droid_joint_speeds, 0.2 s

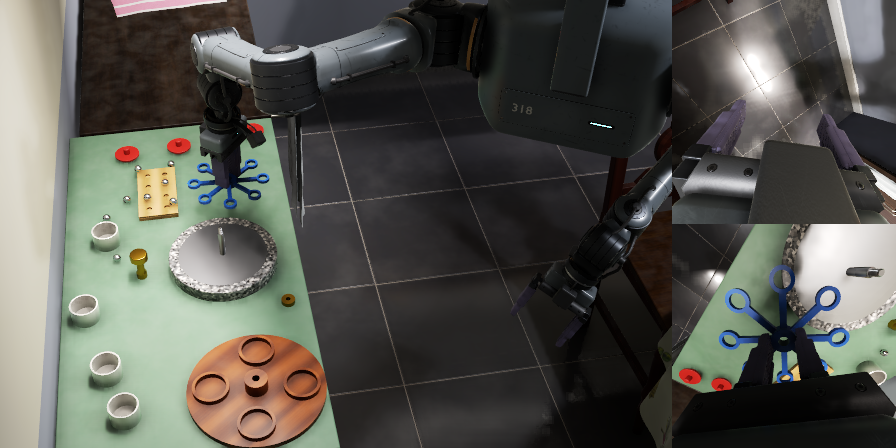R joints 101 23 103 116 70 2 -129, 163 -611 979, 0 0 -100, 99 -15 0, 30. L joints -52 5 -25 127 0 -55 11, 161 34 789, 26 -38 -89, -15 -92 35, 94. Torso joints 469. Base. Camera 1464 86 2193, -69 -25 -68, -34 94 0

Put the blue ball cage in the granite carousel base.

[0.11, -0.54, -0.01, 0.00, 0.00, 0.16, 0.45, 0.76, 0.00, 0.00, 0.00, 0.00, 0.00, 0.00, 0.00, 0.00, 0.000, 0.000, 0.000, 0.00]
